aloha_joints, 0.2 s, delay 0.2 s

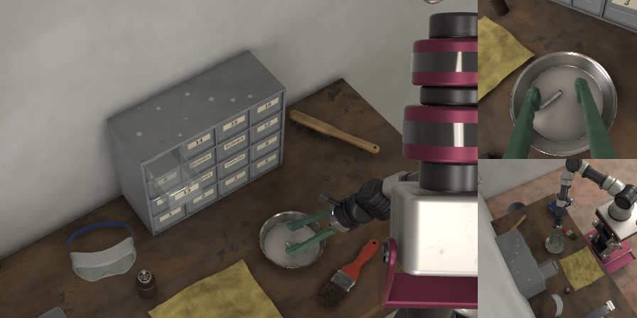R joints 69 79 45 114 -4 4 79, 511 -86 49, 44 55 -72, 78 -63 0, 54. Torso joints 323. Camera -264 580 1702, 51 -33 -80, -56 -83 -1
[1.202, 1.383, 0.778, 1.992, -0.061, 0.071, 1.382, 0.56, 0.323]

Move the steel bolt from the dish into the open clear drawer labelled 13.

[1.190, 1.436, 0.808, 1.824, -0.187, 0.407, 1.293, 0.56, 0.324]
